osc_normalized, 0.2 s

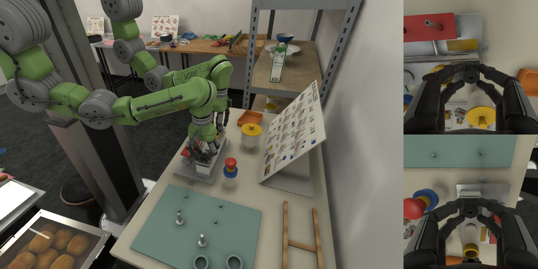R 479 -44 121, 0 0 -100, -100 -2 0, 23, tips 19 -20 147, 18 20 146, -18 20 147, -18 -20 147. L 480 152 121, 0 0 -100, 8 100 0, 23, tips 18 20 147, 18 -19 146, -18 -19 146, -18 20 147. Camera 682 -530 633, -31 72 -62, 93 35 -5

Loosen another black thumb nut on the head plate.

[0.003, -0.002, 0.002, 0.002, 0.001, -0.652, 0.63, 0.000, 0.000, 0.000, 0.000, 0.000, 0.000, 0.000, 0.000, 0.000, 0.000, 0.000, 0.000, -0.001, 0.000, -0.004, 0.000, 0.006, -0.650, 0.63, 0.000, 0.000, 0.000, 0.000, 0.000, 0.000, 0.000, 0.000, 0.000, 0.000, 0.000, 0.000]
